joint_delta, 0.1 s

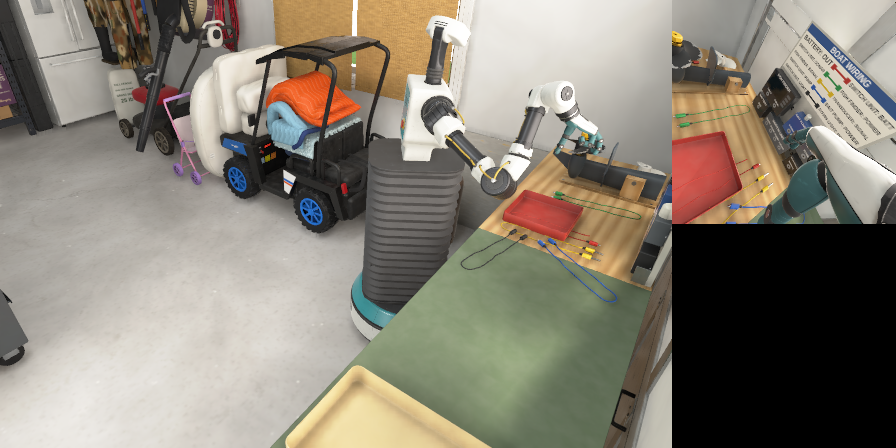R joints 51 52 125 62 -117 31, 449 -367 1169, 5 0 -100, 100 0 5, 96, tips 15 -12 123, 23 106 124, 6 106 125, -10 40 66, -21 39 60. Torso joints 310. Base. Camera -263 -1773 1784, -5 83 -55, 100 6 0

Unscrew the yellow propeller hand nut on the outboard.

R500501500501501500500t500500500i499500500m499500500r500500500l501500501 B509513568
